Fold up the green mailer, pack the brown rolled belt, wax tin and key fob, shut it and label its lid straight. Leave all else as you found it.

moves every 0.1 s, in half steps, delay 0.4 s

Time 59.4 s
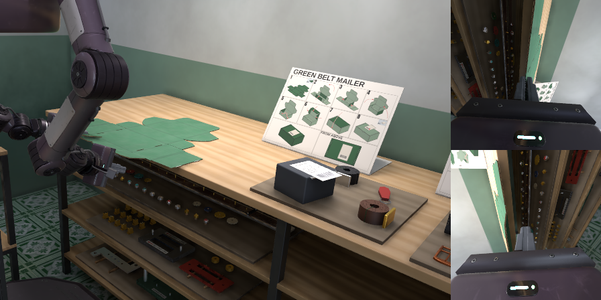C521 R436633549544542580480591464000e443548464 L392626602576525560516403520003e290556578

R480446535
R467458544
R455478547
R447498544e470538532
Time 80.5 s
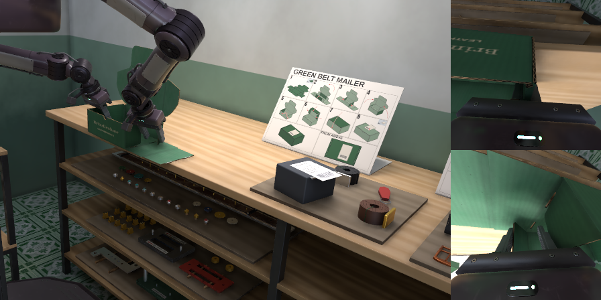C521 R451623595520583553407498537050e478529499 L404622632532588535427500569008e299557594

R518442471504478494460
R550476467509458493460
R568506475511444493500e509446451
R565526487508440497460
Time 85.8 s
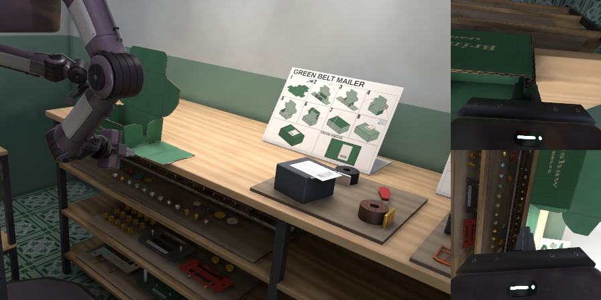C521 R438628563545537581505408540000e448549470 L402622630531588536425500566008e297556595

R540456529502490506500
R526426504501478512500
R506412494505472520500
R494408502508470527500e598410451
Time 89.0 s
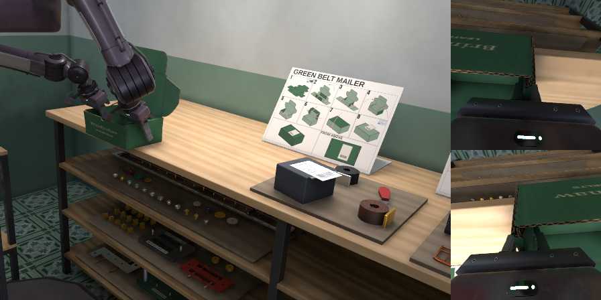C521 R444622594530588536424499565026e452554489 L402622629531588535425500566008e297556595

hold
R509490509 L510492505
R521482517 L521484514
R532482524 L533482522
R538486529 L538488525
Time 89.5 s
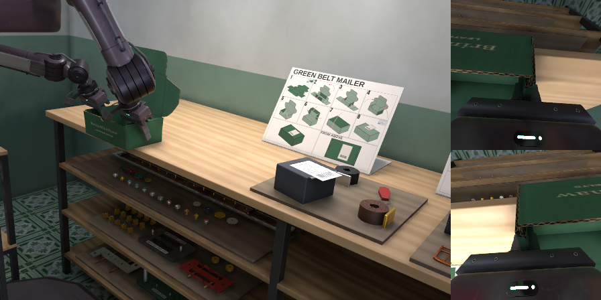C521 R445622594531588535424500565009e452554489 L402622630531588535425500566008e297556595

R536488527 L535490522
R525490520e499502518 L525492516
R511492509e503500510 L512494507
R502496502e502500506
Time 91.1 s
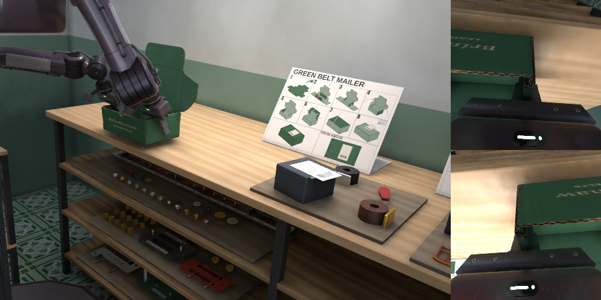C521 R461618596531588535424501565009e456556488 L418618632531588535424501565008e314560589

B501439500
B502437500
R498498498 B502436499
B502437499
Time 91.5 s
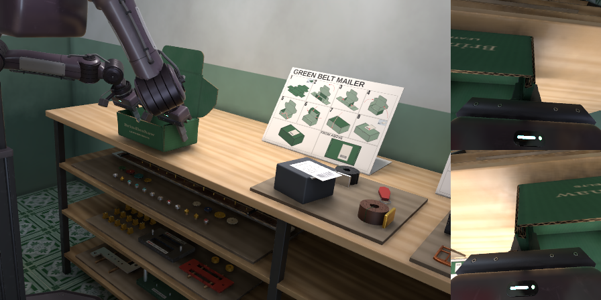C521 R478618582531588535424501565009e473556474 L435618618531588535424500565008e331560575

B502440500
B502443500
B501448500
B501454500
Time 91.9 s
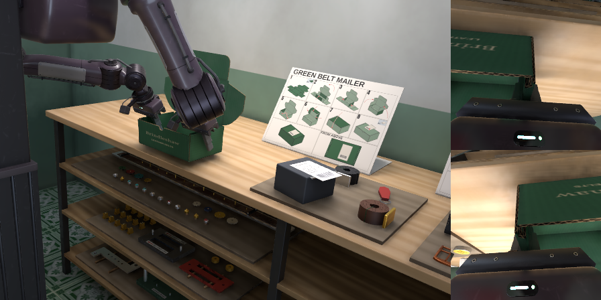C521 R500618564531588535424501565009e494556456 L457618600531588535424500565008e353560558

B501461500
B501468500
B500476500
B500484500
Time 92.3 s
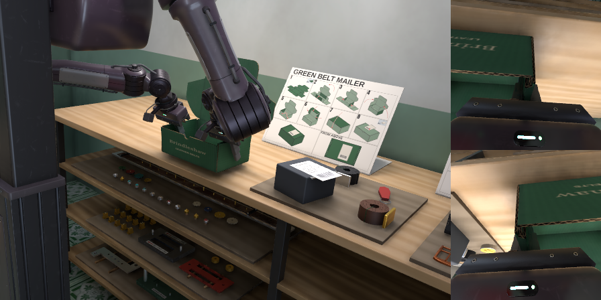C521 R520618548531588535424500565009e514556440 L477618583531588535424500566008e372560541

B500493500
hold
hold
R496502496 L496502496500500500500 B500500500
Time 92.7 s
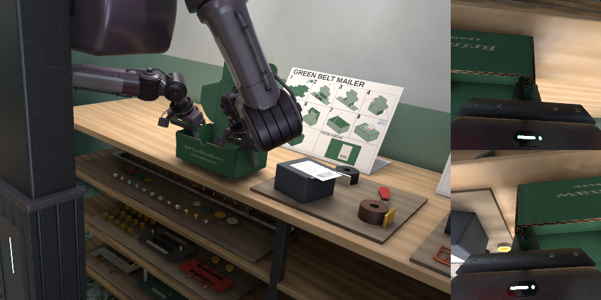C521 R531618538531588535424500565009e525556431 L488618574531588535424500566008e383560532

R497508490 L499508490
R497516486 L499516488
R497522488 L499522490500502500500
R496524494 L496522494
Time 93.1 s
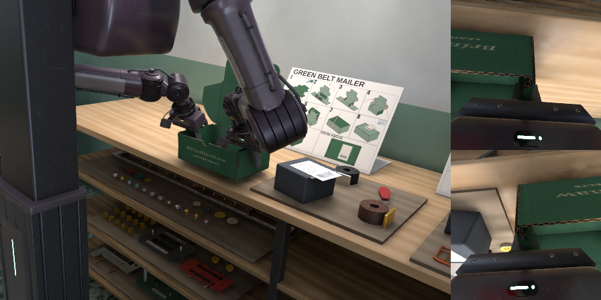C521 R532618537531588535424501565009e526556430 L489618573531588535424500565008e385560531

R498520498500500500500 L496522500
R498526498 L496530498
R498534498498500500513 L496538498500502500513
R498536498 L496540498
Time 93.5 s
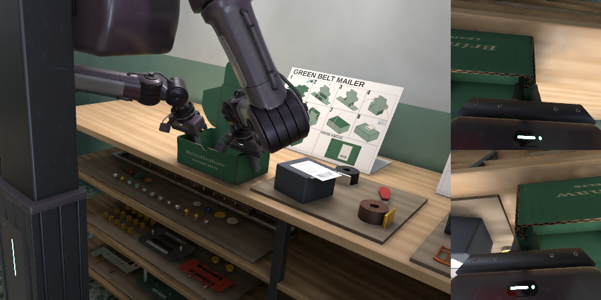C521 R532622535531588535425500566009e527555428 L489622571531588535425501566008e384560531

R498536498498500500500 L496538498498502502500
hold
hold
hold
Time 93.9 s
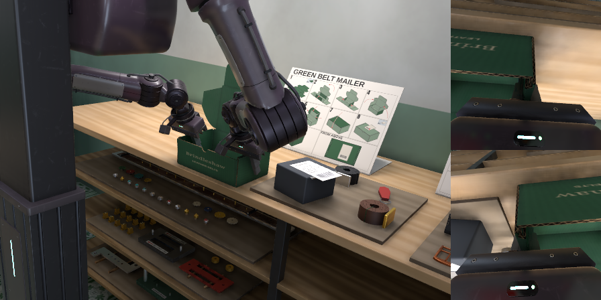C521 R532622535531588536425500566009e527555429 L489622571532588536424500565009e386560532

hold
R502526496497500492500 L496526504508500503500
R504526494493500485500 L493528508512500507500
R506528494493500483500 L491528507513500509500
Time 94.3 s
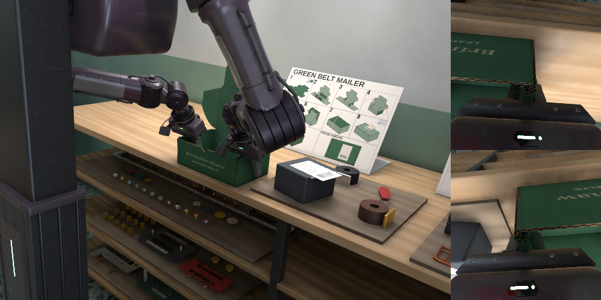C521 R531624535529589535424499566022e526556429 L489624570531589534425501566022e386561530

R504528496493500485500 L493528508513500509500
L494528506
R502528500
R502528500501502492500 L498528504
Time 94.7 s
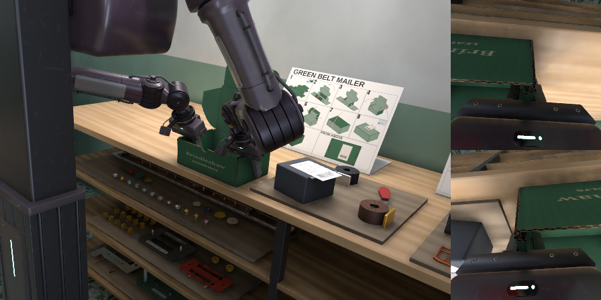C521 R532624535532589532424504565022e526556430 L489624571528589536425497566022e387560532

L498528504
hold
hold
R500528500
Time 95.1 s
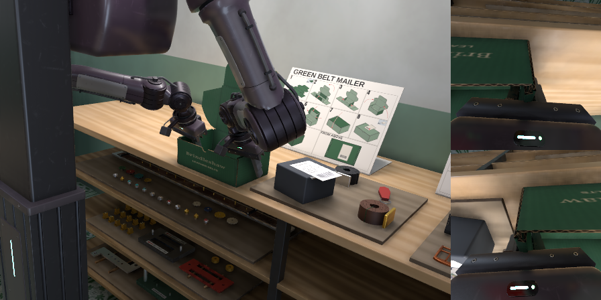C521 R532624534535589529424508565022e527556432 L488624571524589538426491566022e388560535

hold
hold
hold
hold
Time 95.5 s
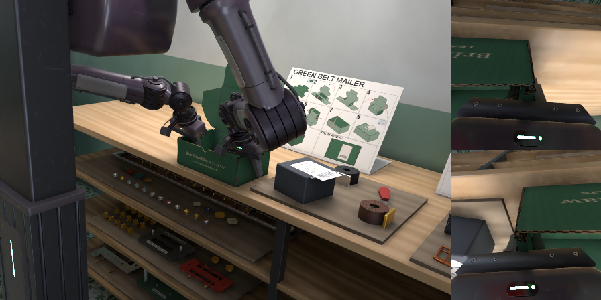C521 R532624534535589529424509565022e527556432 L488624571524589538426491566022e388560535

hold
hold
hold
hold
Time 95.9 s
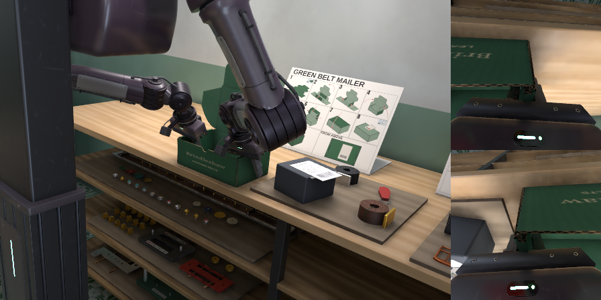C521 R532624534535589529424509565022e527556432 L488624571524589538426491566022e388560535

hold
R500530500 L498530504
R500534500 L498534504
hold
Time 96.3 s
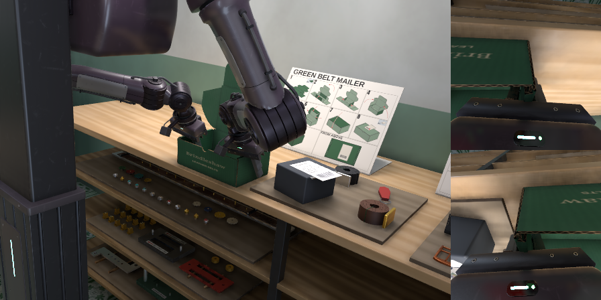C521 R532624534535589529424509565022e527556432 L488624571524589538426491566022e388560535

hold
hold
hold
hold
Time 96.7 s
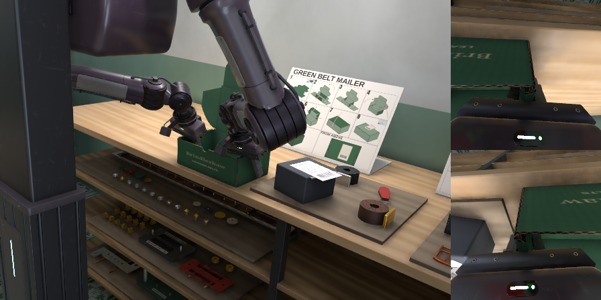C521 R532624534535589529424509565022e527556432 L488624571524589538426492566022e388560535

hold
hold
hold
R500534500503500492488 L498532504508498499488
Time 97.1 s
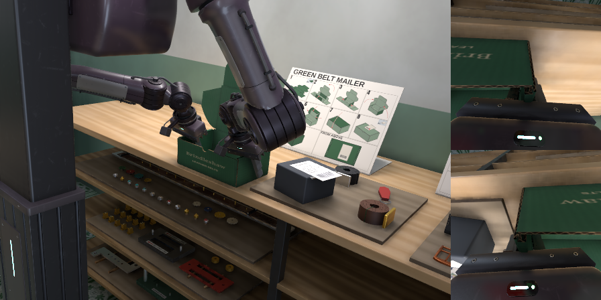C521 R532624534535589528424509565022e527556432 L488624571524589538426492566022e388560535

hold
hold
hold
hold
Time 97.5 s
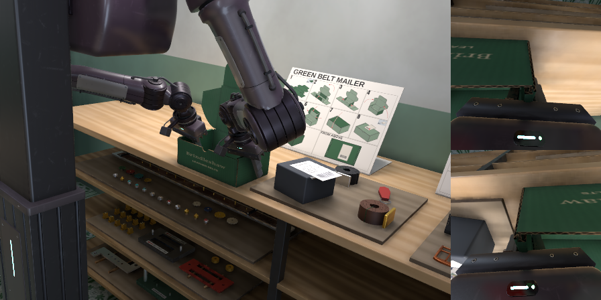C521 R532624534535589528424509565022e527556432 L488624571524589538426492566022e388560534

hold
hold
L493534508508498501497
L493534508508498501497
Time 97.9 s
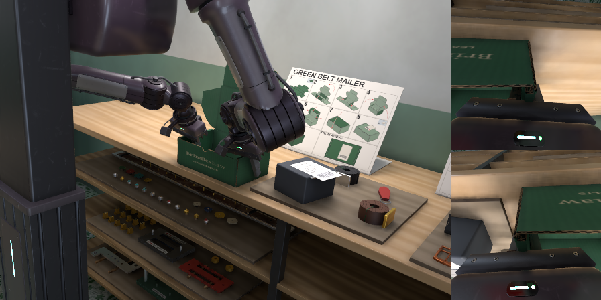C521 R532624535533589531423507563013e526556431 L488624571525589537426492567013e388560534

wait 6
R504534496501506492494 L496534506506498498494
R502532498504506496494 L498532504502498494494
R502530500506504496494 L500532504503498492494
R500530500506502498500 L500530502503500492495
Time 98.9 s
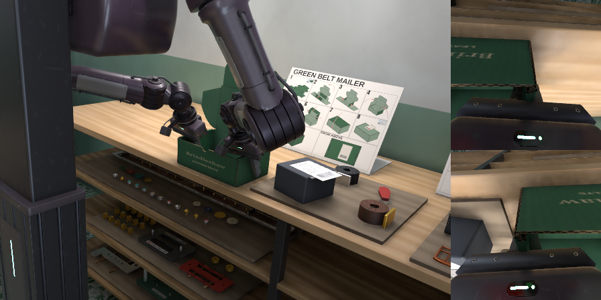C521 R532624535533589531423507564012e526556431 L488624571525589537426493567012e388560534

R500530500 L500530504504500494495
R500530500504500494495 L498530504506502496495
R502530500502498494495
R502530500503498492495
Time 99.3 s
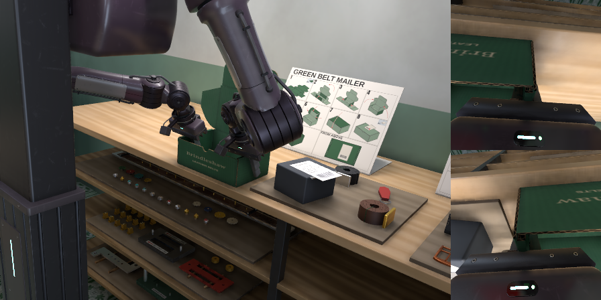C521 R532624535531590532424503565011e526556430 L489624570528590534424499566009e387561531

hold
hold
R502518500503500492517 L498520504506502496517
R502506500503500492521 L498506504506502496521
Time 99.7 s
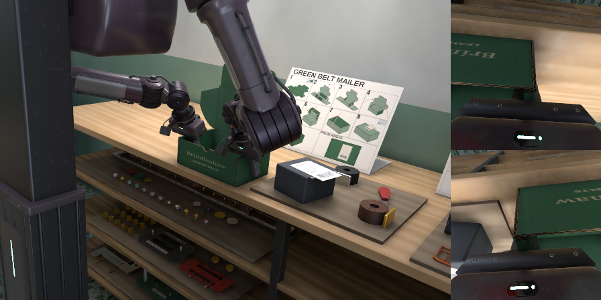C521 R531624535530590533425501566009e525557430 L489624570529590534424499565009e387561530

R502490500 L498490504
R502476500 L498476504
R500476500 L498478502
hold
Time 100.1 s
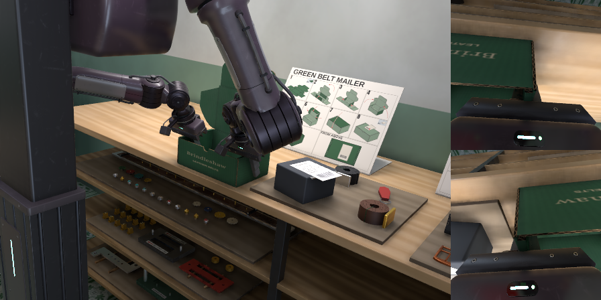C521 R531624535530590533425501566009e525557430 L489624570528590534424499565009e387561531

hold
L500500500500500500500
hold
hold
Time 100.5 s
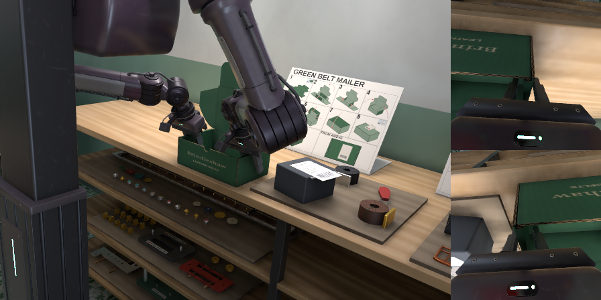C521 R532621535532589534425502566030e526556428 L489621571530588536425499566030e385560531

hold
hold
R498500498
hold
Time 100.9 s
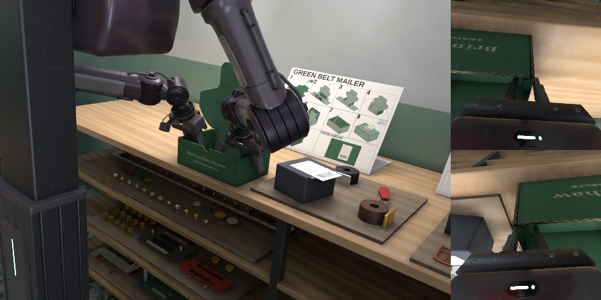C521 R532620535533588534425503566030e527555428 L489621571530588536425499566030e385560531

L500502498
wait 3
R490462493500500500504 L498486500500500500504
R483426487500498500540 L498472498
R488414471498490498540 L497464492
R501420456494480496540 L493460485
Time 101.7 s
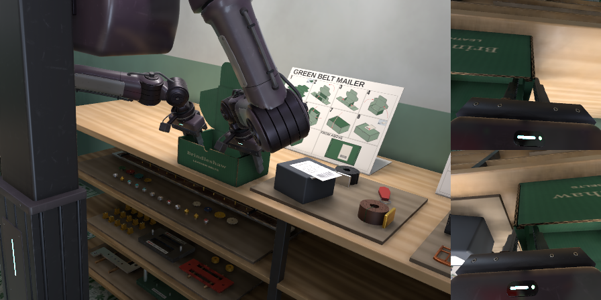C521 R532620535533588534425503566030e527555428 L489621571530588536425499566030e385560531

R538446443491464491540e449510452 L489454481
R571474435487452487540 L487450479500500500506
R583486432483446487538 L483454485502502500500
R581490433481446489500e467514508 L478460494502506498500
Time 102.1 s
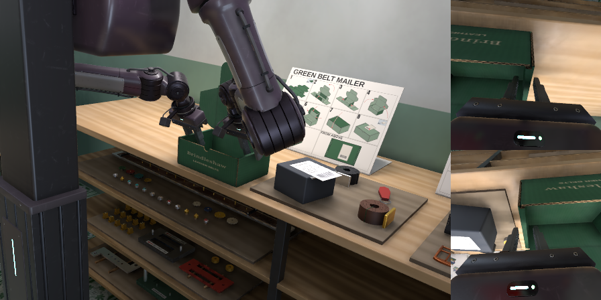C521 R530608532532588535423503563037e524556423 L489616571530588536425499566034e384560531

R579492433479446488500e509504519 L474466504502516494500
R581494437479446490500e560480508 L469472508503522492500
R585498438476446492500e603450485 L465474514505524492500
R589500436474448494500e620422472 L463476517505526492500
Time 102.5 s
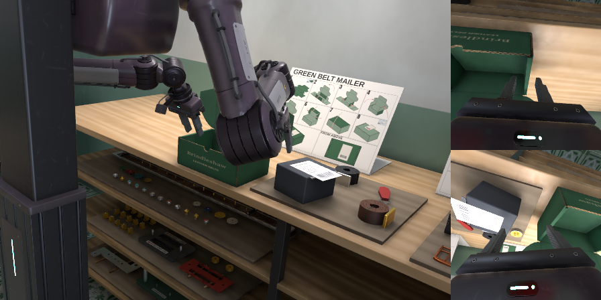C521 R542599519527589537407515534094e513558415 L486605567530588536425498567040e380559530

R589504436472448496500e612412478 L458480521505526492500
R591508438472448500500e599410491 L454482525505526492500
R592514442472450504500e586414510 L452484525505524492500
R594518446470452506500e574424531 L454484525505524492500
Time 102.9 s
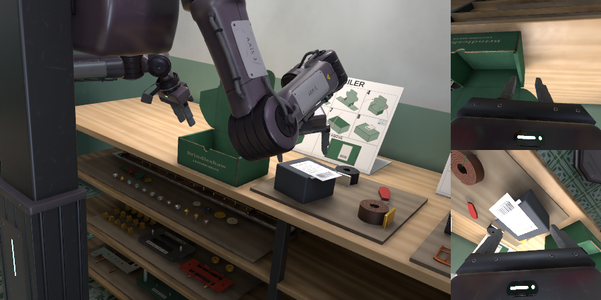C521 R560598505520593532403524490103e524554414 L479599569540586533436500577040e375559515

R592522452471454508500e562438556 L456484525504526494500
R589522456473458512500e551450574 L458484521502524494500e477496548
R560512470481472509500e532468560 L473488512500516496500e475494536
R521502487 L488496503500506498500e489498517
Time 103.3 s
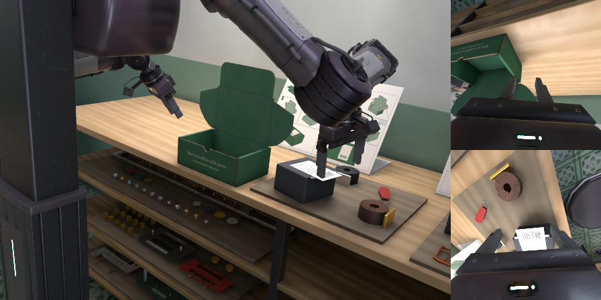C521 R581601491510598518416518449103e546534412 L470594574551582527452501588040e382561500

hold
R496498498500500498500
hold
hold
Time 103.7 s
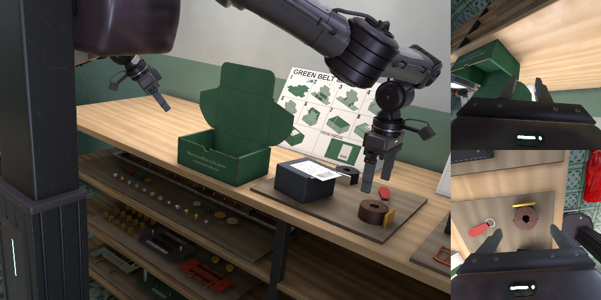C521 R599605483500600500434500424103e556523425 L463591578558579520467500594040e378560508

L500500502
hold
R496498502
hold
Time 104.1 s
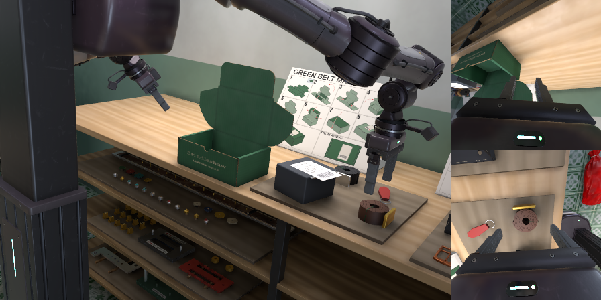C521 R600605482500600500435500424103e556523425 L462591578558579520467500595040e378560508

hold
hold
R496528500500490500500e501498508
R496558498500484500500e501504514
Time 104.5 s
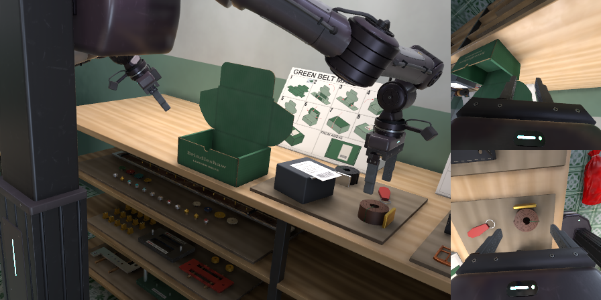C521 R600606483500600500435500424103e557523425 L463591578558579520467500594040e378560508

R496560498500488500500
R498546500502494500500
R496540500
R496536498
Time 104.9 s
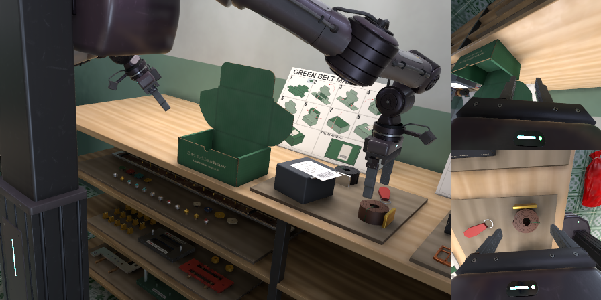C521 R599610483500600500439500421103e557523425 L462591578558579520467500594040e378560508

R496522500
R498506500
hold
R498496498498500498460
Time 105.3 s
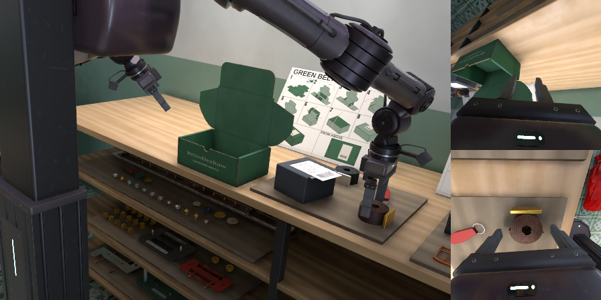C521 R599621483500600500442500418103e556526428 L463591578558579520467500594040e378560508

R498496500500500498460
R498498500500500500460
R496498500500500500460
R496498500500498500460
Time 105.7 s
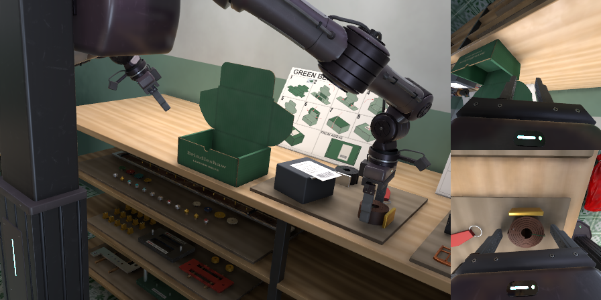C521 R599623483500600500442500418103e555527429 L462591578558579520467500594040e378560508

R498498498500500500460
R498498500500500500490
R498498500500500500490
R498498500500500500490
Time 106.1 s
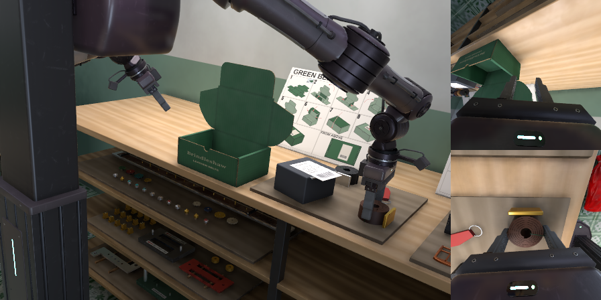C521 R599623483500600500442500418071e555527429 L462591578558579520467500594040e378560508

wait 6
R496498498
hold
R496496496
hold
hold
hold
R498468502
